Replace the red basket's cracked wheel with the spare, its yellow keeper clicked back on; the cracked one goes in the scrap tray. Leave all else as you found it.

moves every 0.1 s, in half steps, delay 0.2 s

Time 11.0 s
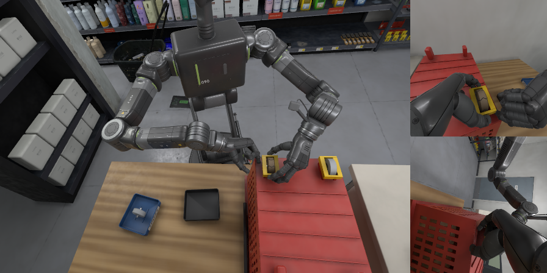C553 R520664333548566443577499564024t515520624i515573625m506543574r490540566l479539560e405642359 L535658328436577506509500600070t515495624i524410625m506410625r490459566l479461560e600664408

Lt501473497i499513500m500512498r500500497l500500498
Lt503457491i498522498m500521496
Lt504452488i498525498m500524495l500500497
L500496500t504451487i498527497m500526495r500500497
L500484500l501500497
Ri502502500 L500470500t504451486m499525494r499500497
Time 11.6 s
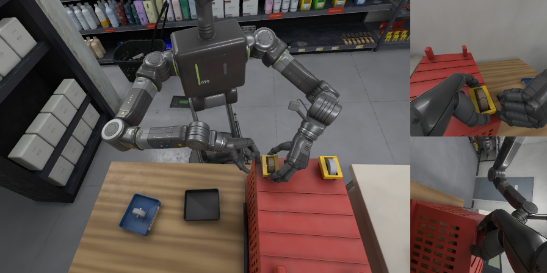C553 R520664333548566443577499564024t515520624i515573626m506543574r490540566l479539560e405642359 L535658328436577506509500600065t515492624i524412625m506412625r491459563l479461557e600664408

L500446500r499500497l500500498
L503440494l500500498
L517450461500498500500r500499497l500500498
R498504505 L532468427500496500500
R499482514 L542486403500494500500r500499498l500499498
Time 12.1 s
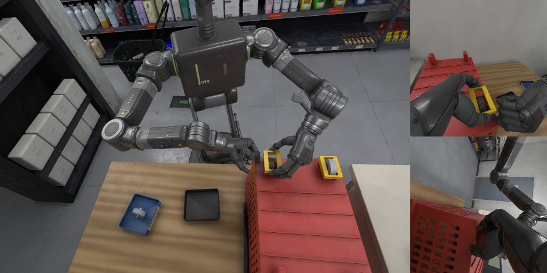C553 R520664333548566442577499564024t515520624i515574625m506543574r490540566l479539560e405642359 L535648327436577506508500600065t515492625i523412625m506412625r490460559l479461554e599660404

R503458526500502504500 L543498400497492499500
R515434531502518503500 L538524412497492499500
R528430530506534503500i499499500 L533548431499494498500r500499499l500499499
R537444521508546502500i498499500 L520562461499496498500
R539462508508552502500 L509558483
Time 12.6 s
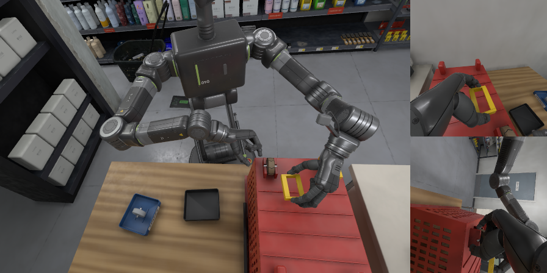C553 R521658336544568441580500560024t515520624i517575626m506543574r490540566l479539560e406637358 L544647305436576503504500600065t515492625i523412625m506412625r490459557l478460551e592652394

R538472502508556502500 L502538499
R538478499508556502500 L499514503
R537484496508556502500
R533492489508552502500
R524508477505538502500
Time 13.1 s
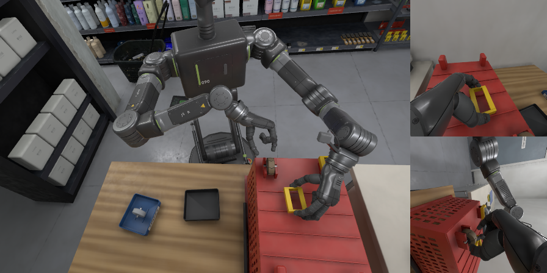C553 R530648338511574433599500516024t515520624i515574626m506543574r490540566l479539560e424627353 L547658300436577501503500600065t515492625i523412625m506412625r490458556l478459551e590656394

R512526468503522501500
R499536466502512499500
R494532473
R494518485500500500500
R497506495
